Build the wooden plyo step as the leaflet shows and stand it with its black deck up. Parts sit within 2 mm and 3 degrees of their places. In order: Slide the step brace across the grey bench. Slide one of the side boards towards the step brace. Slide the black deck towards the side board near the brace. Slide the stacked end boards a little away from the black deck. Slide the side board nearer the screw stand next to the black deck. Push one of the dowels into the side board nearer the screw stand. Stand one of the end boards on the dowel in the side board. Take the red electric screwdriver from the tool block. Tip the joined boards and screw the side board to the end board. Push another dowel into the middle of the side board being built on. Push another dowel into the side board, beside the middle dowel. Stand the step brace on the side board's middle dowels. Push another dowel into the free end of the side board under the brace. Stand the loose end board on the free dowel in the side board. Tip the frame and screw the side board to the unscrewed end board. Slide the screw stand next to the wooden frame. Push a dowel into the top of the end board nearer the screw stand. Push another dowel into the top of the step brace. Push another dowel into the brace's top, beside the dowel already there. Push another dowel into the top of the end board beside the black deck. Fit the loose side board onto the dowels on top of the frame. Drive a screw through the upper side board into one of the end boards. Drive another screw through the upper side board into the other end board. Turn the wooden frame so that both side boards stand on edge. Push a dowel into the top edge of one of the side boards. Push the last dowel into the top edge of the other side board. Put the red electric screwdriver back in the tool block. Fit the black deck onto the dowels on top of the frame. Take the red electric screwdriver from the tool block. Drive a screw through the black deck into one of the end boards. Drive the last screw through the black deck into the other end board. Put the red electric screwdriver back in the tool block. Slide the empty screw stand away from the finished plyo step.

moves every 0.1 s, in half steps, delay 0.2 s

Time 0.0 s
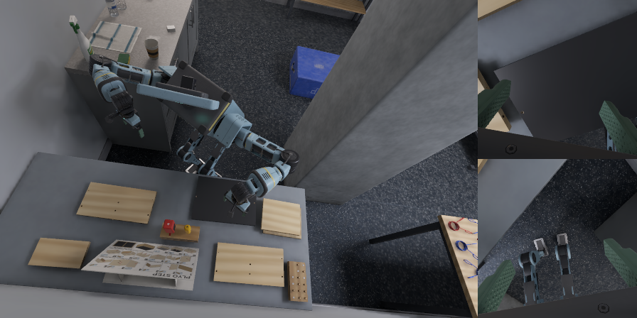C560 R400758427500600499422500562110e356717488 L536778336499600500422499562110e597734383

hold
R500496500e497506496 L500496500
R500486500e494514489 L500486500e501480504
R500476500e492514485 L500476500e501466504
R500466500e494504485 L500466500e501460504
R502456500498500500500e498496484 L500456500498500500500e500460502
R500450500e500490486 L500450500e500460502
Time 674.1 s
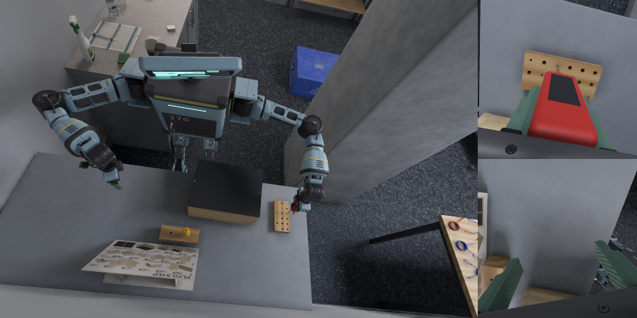C560 R401749353501600500465500594090e343696403 L617777341500600499492499400042e617704416

hold
L502516502
hold
hold
hold
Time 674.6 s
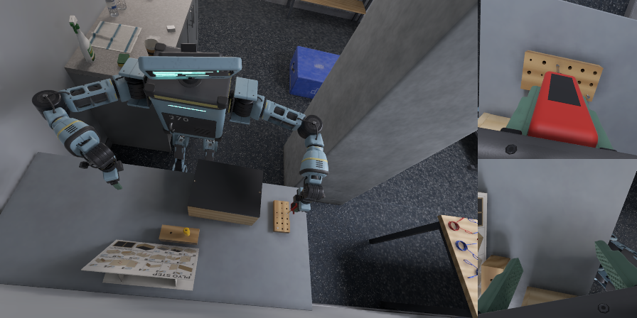C560 R401749353501600500465500594090e343696403 L617777341501600500492500400042e617704416

hold
hold
L502508502
L504502503
L502494502
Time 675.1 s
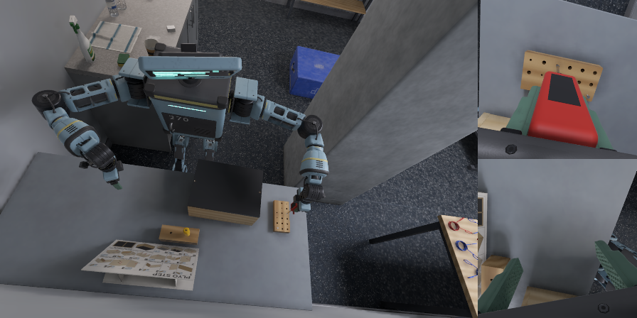C560 R401749353501600500465500594090e343696403 L617777341500600500492500400042e617704416

L500486502
L500476500
L500470500
L500466500
L500464500
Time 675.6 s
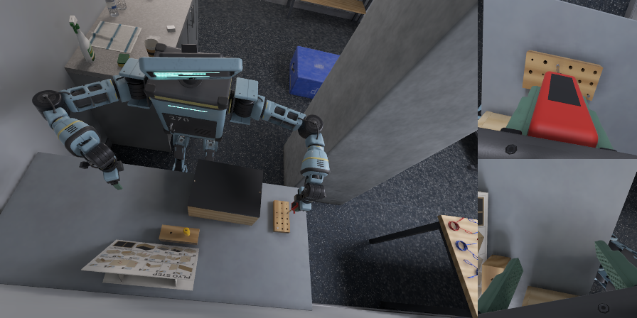C560 R401749353500600500465500594090e343696403 L618775341500600500492500400042e617703417

L500462500
L498466502
L498478502
hold
hold
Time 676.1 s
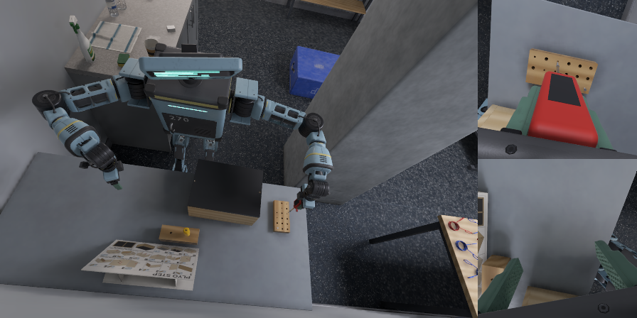C560 R401749353500600500465500594090e343696403 L617765341500600500491500400042e618702418

hold
hold
L485484503
L468468510
L450452515
L439442519500498502500
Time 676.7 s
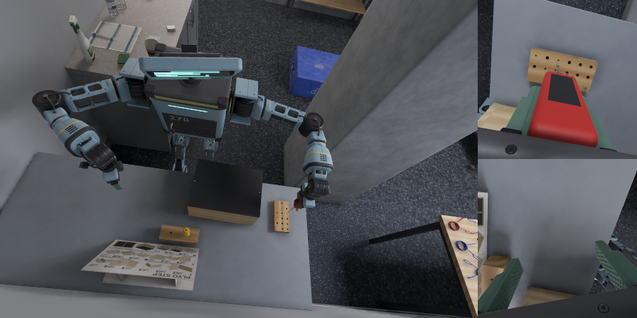C560 R401749352500600500465500594090e343696403 L615762342500600500491500400042e618702419

L435436520
L433434520
L431434519
L429432521
L429432521
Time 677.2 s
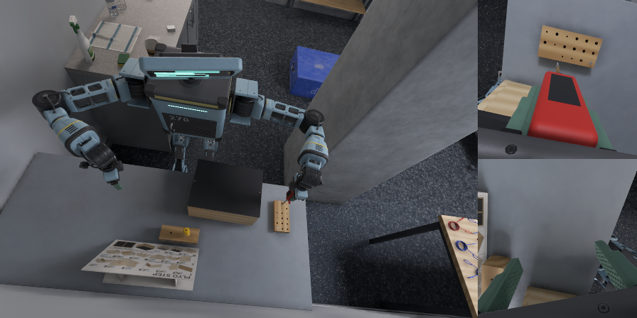C560 R401749353500600500465500594090e343696403 L599746347500600500492500400042e619700422

L431432519
L431434519
L431434521
L433438520
L437446518e489474471
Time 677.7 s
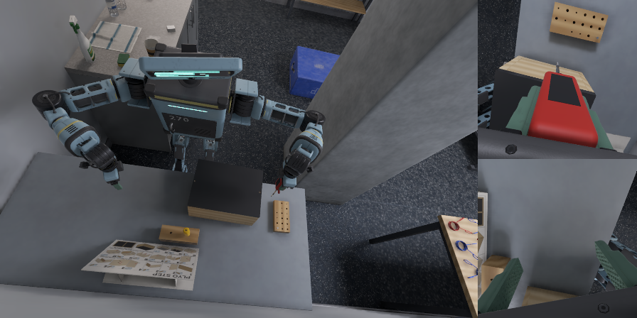C560 R401749353500600500465500594090e343696403 L580728353500600500492500400042e617696416

L457480512e493482484
L476510508
L491516502
L498506500500500502500
hold
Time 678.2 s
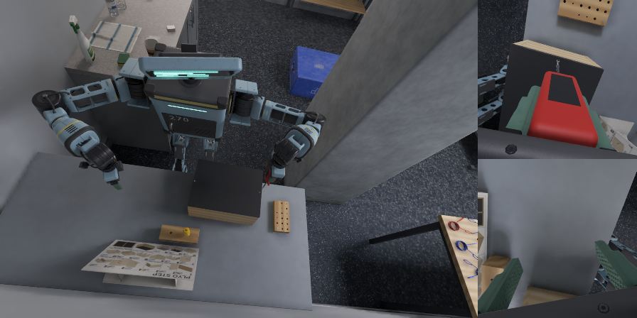C560 R401749353500600500465500594090e343695403 L568721357500600500492500400042e615693412

hold
L502514498
L505528497
L505528497
L502522498
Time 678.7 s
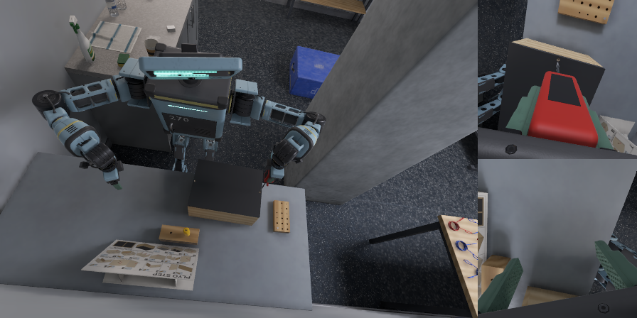C560 R401749353500600500465500594090e343696403 L568725357499600500492500400042e616694413

L500518500
L500514502
L500514500
L500516500
L500516500
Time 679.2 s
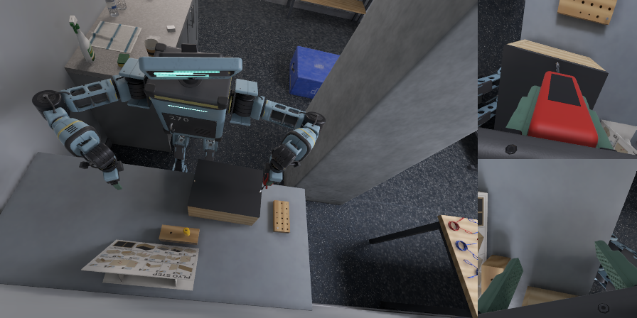C560 R401749353500600500465500594090e343696403 L569731356499600500492500400042e616696414

L500514500
L500508500
hold
hold
hold
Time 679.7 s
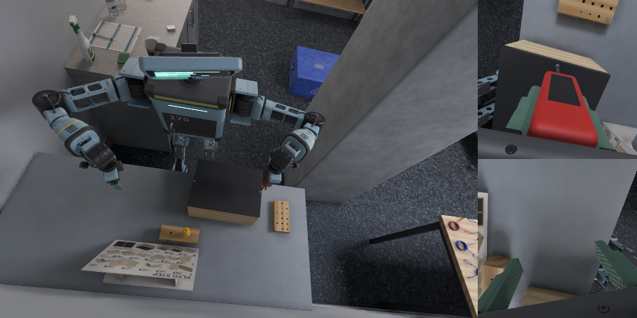C560 R401749353500600500465500594090e343696403 L568734356499600500492500400042e616697415

hold
hold
hold
hold
L500510500
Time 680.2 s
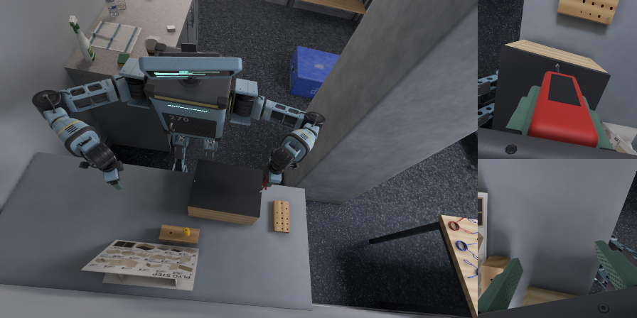C560 R401749353500600500465500594090e343696403 L569734356499600500492500400042e616697415

L500512500
L502516500
L502520500
hold
L502522498
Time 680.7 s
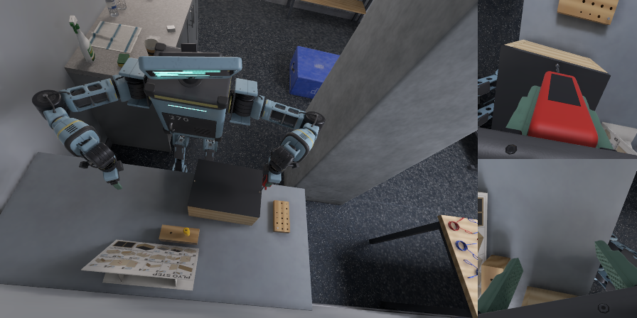C560 R401749353500600500465500594090e343696403 L568734356499600499492499400042e617697415

hold
hold
L502522500
hold
hold
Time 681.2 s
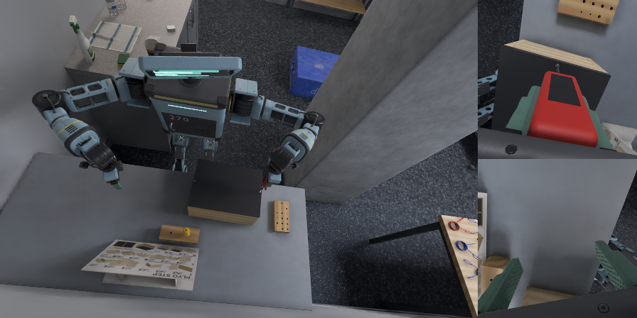C560 R401749353500600500465500594090e343696403 L568734356499600500493500400042e617697415

L502522498
hold
hold
L500522500
hold
